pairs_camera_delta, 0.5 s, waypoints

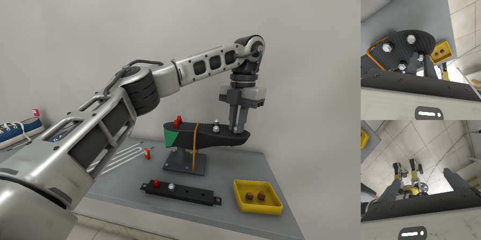R 371 25 -34, 0 93 36, 81 21 -55, 110. L 166 21 452, 0 93 36, 62 28 -73, 16. Base. Head 36 21. Camera 354, 0 -93 -36

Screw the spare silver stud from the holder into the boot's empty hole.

R: position x=+0 y=+0 z=+0 | L: position x=+0 y=-1 z=+0 rotation rx=+0.1 ry=+7.6 rz=+2.9 grip=+11 | base forward=+0 left=+0 turn_left=+0.0 | head pan=-0.6 tilt=+0.1
